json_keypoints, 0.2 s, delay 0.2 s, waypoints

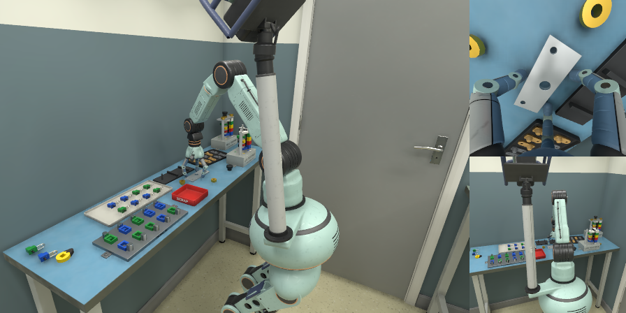R 441 -138 15, 0 0 -100, 100 -7 0, 76, tips 0 -46 147, 39 24 147, -40 23 147. Base. Camera -291 897 597, 41 -84 -36, -89 -45 3
{"arm": {"points": [441.1, -138.0, 135.2, 392.9, -134.8, 15.4, 488.3, -141.3, 15.0], "thumb": [0.0, -45.6, 146.8], "index": [39.3, 23.9, 146.9], "middle": [-39.7, 23.1, 146.8]}, "base": [0.0, 0.0, 0.000]}

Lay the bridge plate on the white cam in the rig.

{"arm": {"points": [440.4, -138.3, 133.6, 401.0, -135.4, 13.5, 480.6, -141.0, 13.8], "thumb": [0.0, -38.7, 145.9], "index": [31.3, 18.1, 145.8], "middle": [-31.4, 17.8, 145.6]}, "base": [0.0, -0.6, 0.000]}
